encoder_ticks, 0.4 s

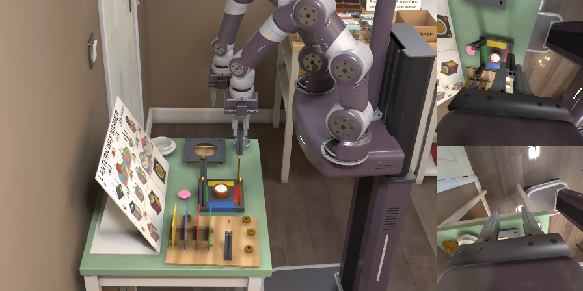R joints 29 25 25 112 0 18 -114, 346 -348 103, 0 0 -100, -100 9 0, 48. L joints -33 7 23 113 0 37 117, 328 16 215, -1 0 -100, -100 10 1, 19. Torso joints 752. Base. Camera 552 1551 1213, -9 -82 -56, -100 9 1
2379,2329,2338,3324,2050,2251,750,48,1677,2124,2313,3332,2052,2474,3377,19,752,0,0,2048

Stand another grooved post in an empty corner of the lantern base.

2379,2330,2337,3323,2050,2251,750,48,1674,2132,2323,3334,2048,2452,3387,10,752,0,0,2048
